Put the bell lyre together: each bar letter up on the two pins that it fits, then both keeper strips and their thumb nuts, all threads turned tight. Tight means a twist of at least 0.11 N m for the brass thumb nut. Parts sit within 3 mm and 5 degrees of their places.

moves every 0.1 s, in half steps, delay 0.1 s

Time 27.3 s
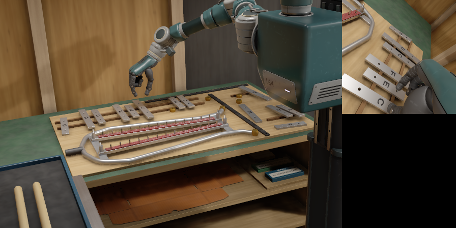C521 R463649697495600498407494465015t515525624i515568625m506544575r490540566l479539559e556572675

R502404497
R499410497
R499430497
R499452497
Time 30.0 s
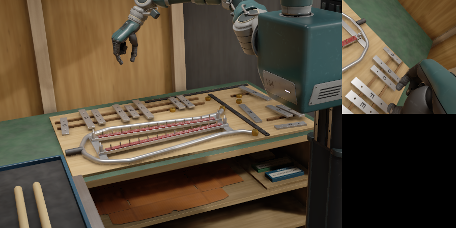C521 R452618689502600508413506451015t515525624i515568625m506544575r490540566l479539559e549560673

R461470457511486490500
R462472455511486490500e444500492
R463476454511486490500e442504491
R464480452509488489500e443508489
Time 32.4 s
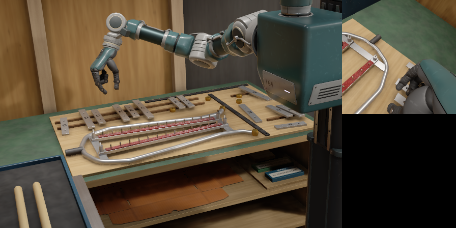C521 R441636665522597488414514452015t515525624i515568625m506544575r490540566l479539559e526608664

R537494555501506517500e539518505
R538492556502508515500e542516504
R540490557504508516500e541510506
R543488557505508515500e540506508
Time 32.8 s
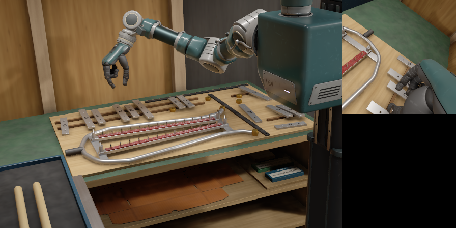C521 R447635675511599488410505456015t515525624i515568625m506544575r490540566l479539559e532611665

R542486554506508513500e536504506
R541486551507508511500e532504505
R539486547506506509500e530500504
R536486541507506507500e527498505
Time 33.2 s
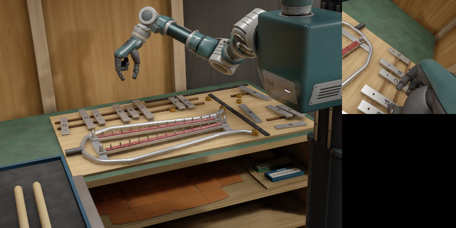C521 R455632687501600492408498461015t515525624i515568625m506544575r490540566l479539559e541613665

R532486536507506507500e523496505
R529486529506506506500e518496504
R523488524504504505500e512496503
R517492518503502502500e508496502
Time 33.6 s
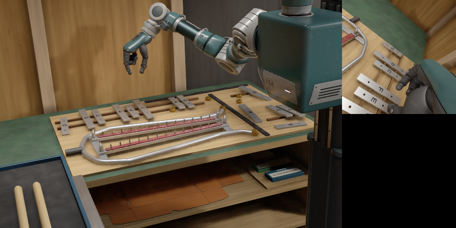C521 R461629695496600496407495465015t515525624i515568625m506544575r490540566l479539559e547613666

R511494509503502502500
R505496503
hold
hold
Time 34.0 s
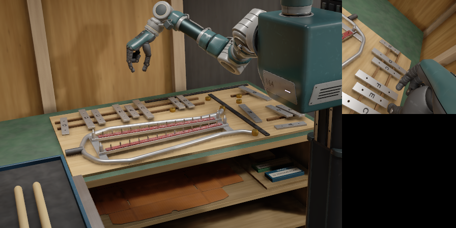C521 R463629696495600498406494465015t515525624i515568625m506544575r490540566l479539559e548613666

hold
R502516497
R502534497
R501562498
R501580498
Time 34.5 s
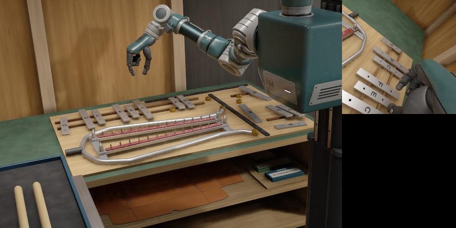C521 R463633696495600498406494465015t515525624i515568625m506544575r490540566l479539559e549614666

R501594498
R501590498
R501572498
R500550496
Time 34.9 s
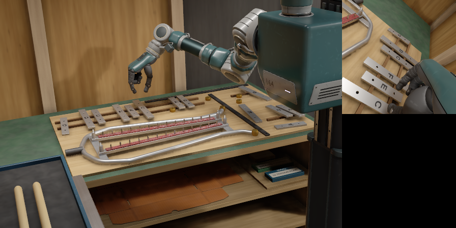C521 R463651697495600497406495465015t515525624i515568625m506544575r490540566l479539559e551620662

R500526496
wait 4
R501498498
hold
R503496499
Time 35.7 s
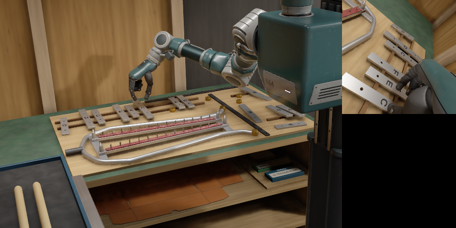C521 R463656696495600498406494465015t515525624i515568625m506544575r490540566l479539559e551623661

hold
R501498498
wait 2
R503512495
R506524494499500502500
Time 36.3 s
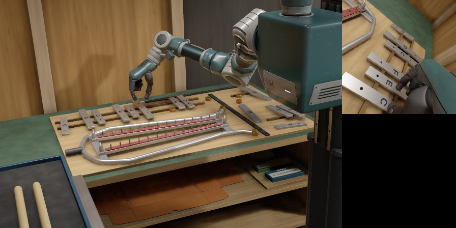C521 R463656697495600498406494465015t515525624i515568625m506544575r490540566l479539559e551623661

R509532494
R508530495501500503500
R507526497
R504520498
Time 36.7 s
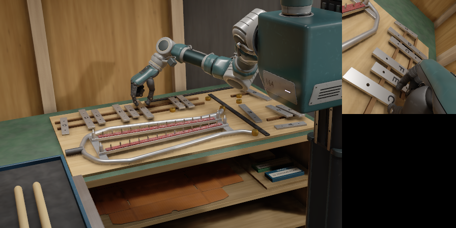C521 R464662696494600497406493465015t515525624i515568625m506544575r490540566l479539559e552625659

R502516497
R502516497
R501510498
hold
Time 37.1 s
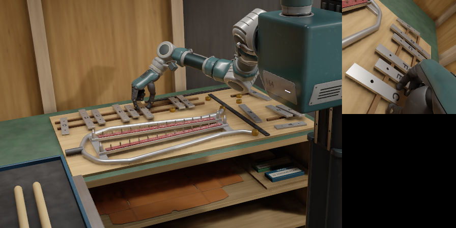C521 R464666696493600498406493466015t515525624i515568625m506544575r490540566l479539559e553627658

R499498497
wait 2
Rt499505500i500496500
hold
Ri500496500
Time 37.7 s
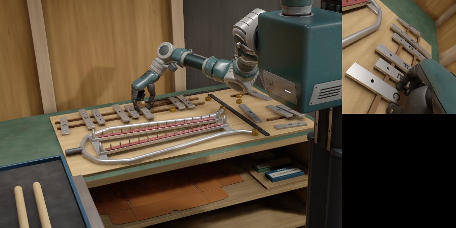C521 R464666696493600498406493465013t515528624i515566625m506544575r490540566l479539559e552627658

Rt500502499m500500499
Rt501507498i501493498m500500498r500500499l500501499
Rt501513496i502488496m500500497r500500497l500500497
Rt501514496i502486496m500500497l501500497
Rm500500497r500500497l501500497
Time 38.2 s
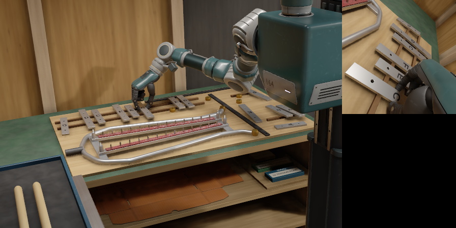C521 R464666696493600498406493465010t515529624i515564625m506544572r490540564l479539557e552627658

Rm500500497r500500497l501501498
Rm500500497l500500498
Rm500500497r499500497l500500498
R501496498
R501482498m500500497r500501497l500501498e499488509
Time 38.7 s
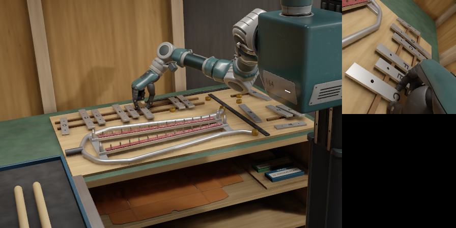C521 R464666696493600498406493465010t515529624i515564625m506544568r490540560l479539554e552627658

R500464496
R498442487t502514496m500500497r500501498
R495432474r499501498l500501499
R483440443
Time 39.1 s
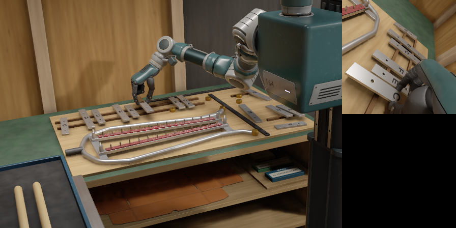C521 R464658695493600498406493466010t515529624i515564625m507544564r490541557l479540552e554625659

R473460413m500501499r500501499l500501499
R469482394498500499500
R467494389
R467500389
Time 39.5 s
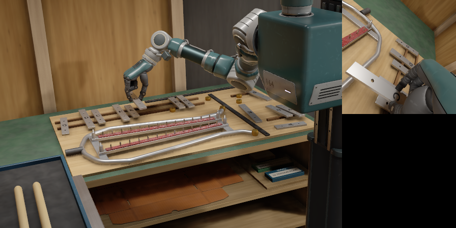C521 R458652675494600498406493466010t515529624i515564625m507545563r490542556l478542551e555627658

R466498390
R466498390
R467498389500500500500
R467498389
